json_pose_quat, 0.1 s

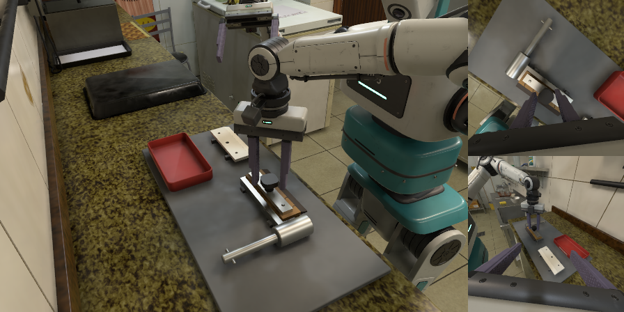R 365 -244 224, 41 78 -48, 86 -50 -7, 128. L 443 86 75, 0 0 -100, 79 -61 0, 48. Base. Camera 683 609 543, -25 -78 -58, -94 33 -5
{"right": {"position": [0.365, -0.244, 0.224], "rotation": [0.282, -0.754, -0.414, -0.425], "gripper": 0.128}, "left": {"position": [0.443, 0.086, 0.075], "rotation": [0.001, 0.897, 0.442, 0.000], "gripper": 0.048}, "base": [0.000, 0.000, 0.000]}

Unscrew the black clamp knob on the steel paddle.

{"left": {"position": [0.443, 0.086, 0.074], "rotation": [0.001, 0.972, 0.234, 0.000]}}
